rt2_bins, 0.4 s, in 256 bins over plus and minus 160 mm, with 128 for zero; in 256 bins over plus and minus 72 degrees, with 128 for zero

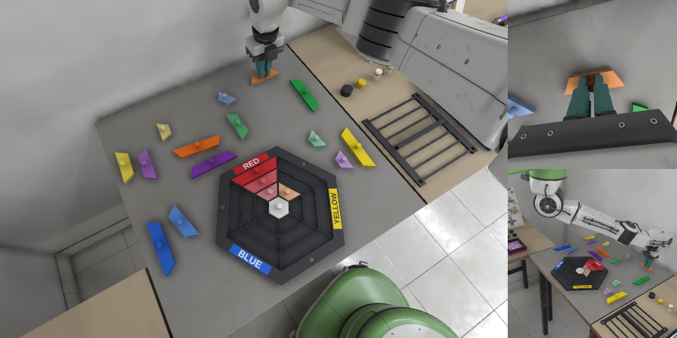R 882 -287 24, 0 0 -100, -29 -96 0, 12. Base. Head -45 66. Camera 484 153 607, 29 -29 -91, -71 -71 0

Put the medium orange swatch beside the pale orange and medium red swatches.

0 124 132 155 128 128 132 255 128 128 128 128 128
